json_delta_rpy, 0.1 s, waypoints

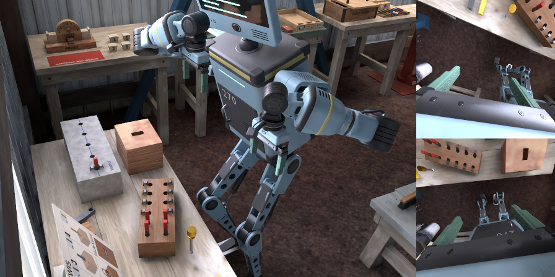R 300 3 443, 0 0 -100, 0 -100 0, 110. L 290 405 362, 0 -1 -100, 0 -100 1, 110. Base. Camera 970 1125 1095, -45 -69 -56, -85 53 3

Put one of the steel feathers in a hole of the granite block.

{"right": {"position": {"x": -0.9, "y": 1.0, "z": 0.4}, "rotation": {"roll": -0.1, "pitch": 0.0, "yaw": 0.0}}, "left": {"position": {"x": -0.4, "y": 0.5, "z": -0.4}, "rotation": {"roll": 0.3, "pitch": 0.1, "yaw": 0.0}}, "base": {"forward": 43.1, "left": 26.2, "turn_left": 12.9}}
